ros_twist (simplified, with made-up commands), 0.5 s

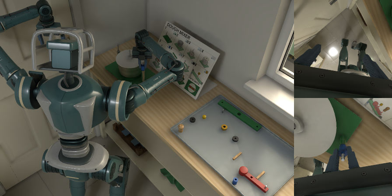R 513 -220 958, 0 -1 -100, 10 -100 1, 21. L 357 218 1177, 0 0 -100, 0 -100 0, 110. Base. Camera -896 -504 2203, 68 13 -73, 18 -98 -1

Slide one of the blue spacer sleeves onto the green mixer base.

right_twist: {linear: {x: 0.000, y: 0.000, z: -0.015}, angular: {x: 0.00, y: 0.00, z: 0.00}}
right_gripper: {position: 0.000}
left_twist: {linear: {x: 0.000, y: 0.000, z: 0.000}, angular: {x: 0.00, y: 0.00, z: 0.00}}
left_gripper: {position: 0.110}
cmd_vel: {linear: {x: 0.000, y: 0.000}, angular: {z: 0.000}}
